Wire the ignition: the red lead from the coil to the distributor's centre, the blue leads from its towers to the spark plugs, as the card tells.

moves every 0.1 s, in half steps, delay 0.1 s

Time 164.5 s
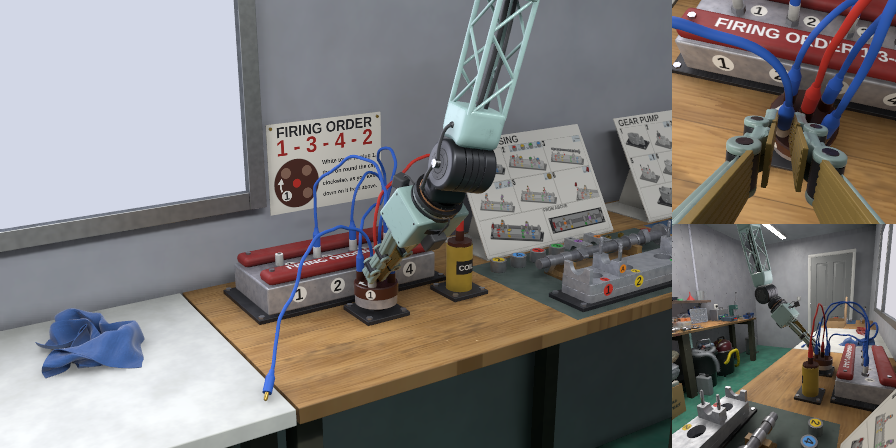C517 R516638615461573556583501556014e587464562

R501494502500500500510
hold
hold
hold
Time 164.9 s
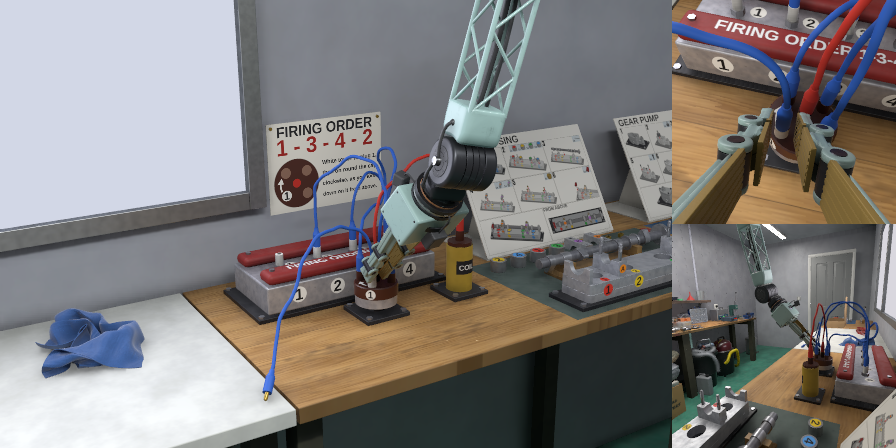C517 R516637615461573556583501556024e588463562

hold
hold
R508484484
R515468466500502500500
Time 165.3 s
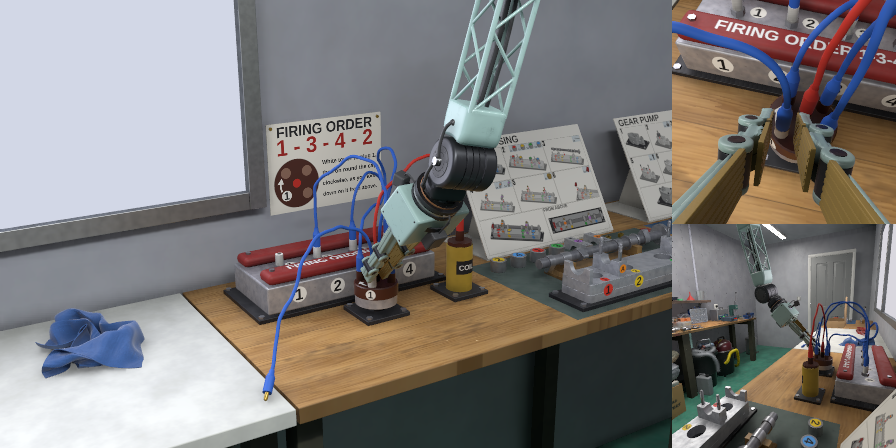C517 R516637615461573556583501556024e588463562

R512458443496508498500
R498466428491514494500
R484478426488518491500
R477488430487520490500
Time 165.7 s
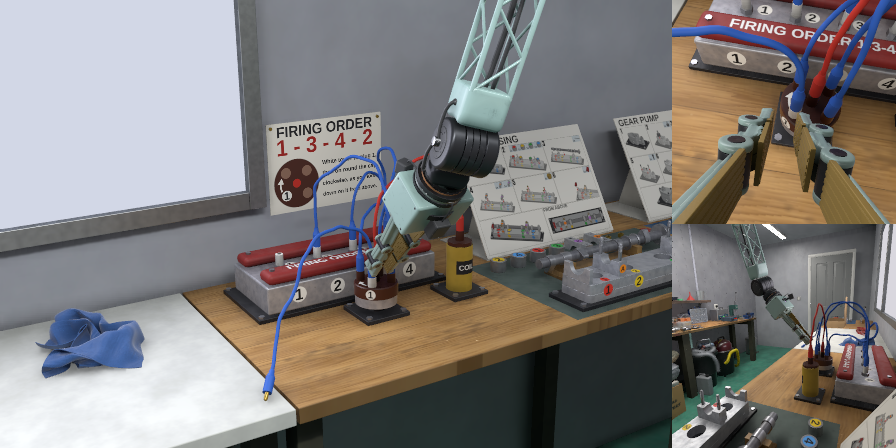C517 R518629603466576556586502550024e593457554

R470498435486520491500
R469500433484520492500
R466502433482520493500
R464504432481520495500
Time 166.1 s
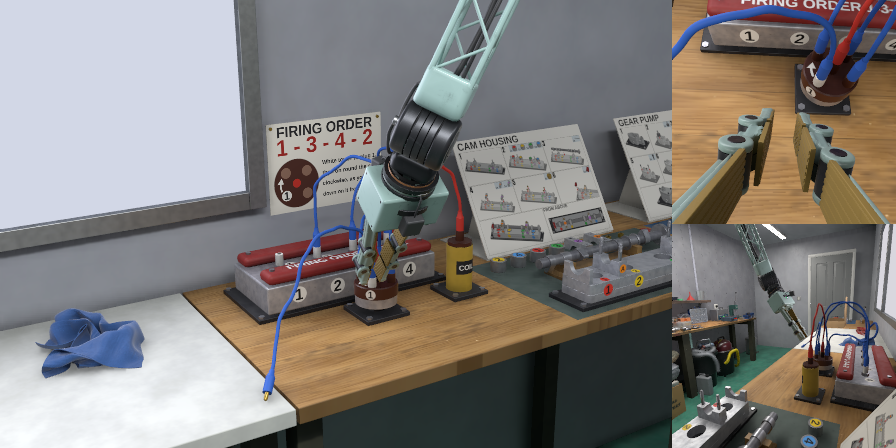C517 R512628588479583552593500536024e592457545

R460506430478522494500
R456506428478524494500
R450510427474524495500
R448512429472524496500
